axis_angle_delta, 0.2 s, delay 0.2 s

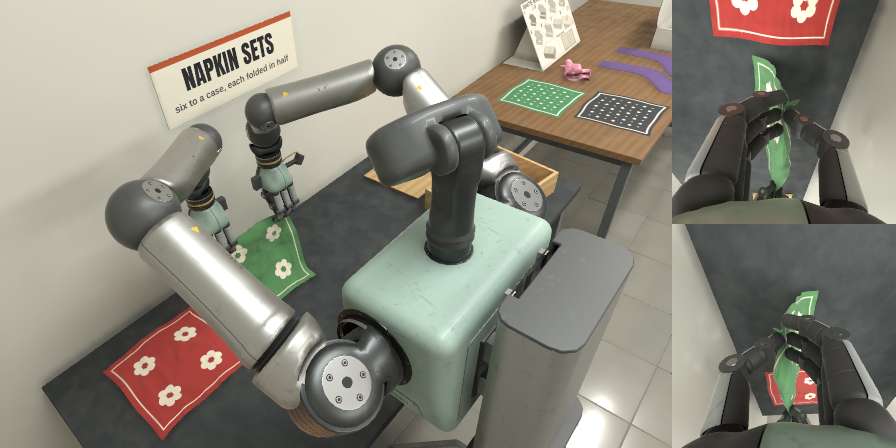R 599 -108 193, 0 0 -100, -100 0 0, 0, tips 0 -8 144, 23 7 146, 0 9 146, -23 7 146. L 601 84 193, 1 0 -100, 100 1 1, 0, tips 0 8 144, 23 -7 146, 0 -9 146, -23 -6 146. Base. Camera -196 452 934, 56 -53 -64, -73 -67 -9

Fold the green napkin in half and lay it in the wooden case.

right position: -1.7 0.3 5.6; rotation: 0.13 0.23 0.96 0.4; gripper: 0.0; thumb: 0.0 0.4 -0.2; index: 0.0 0.0 0.0; middle: 0.0 -0.8 -0.4; ring: 0.0 0.0 0.0
left position: -1.8 0.2 5.5; rotation: 0.02 1.00 -0.08 0.2; thumb: 0.0 -0.3 -0.1; index: 0.0 0.0 0.0; middle: 0.0 0.8 -0.4; ring: 0.0 0.0 0.0
base: 0.0 0.0 0.0
